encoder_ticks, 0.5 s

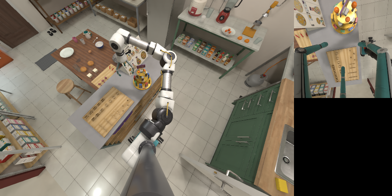R joints 112 61 -97 84 -81 103 60, 527 -355 376, 0 0 -100, -81 59 0, 116, tips 0 -65 199, 56 32 199, -56 32 200. Torso joints 478. Base. Head -50 68. Camera 14 -54 1118, 24 -28 -93, -76 -65 0
3318,2739,950,3008,1129,3223,2734,116,0,-65,199,56,32,199,-56,32,200,478,0,0,2048,1484,2821

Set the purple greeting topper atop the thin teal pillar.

done
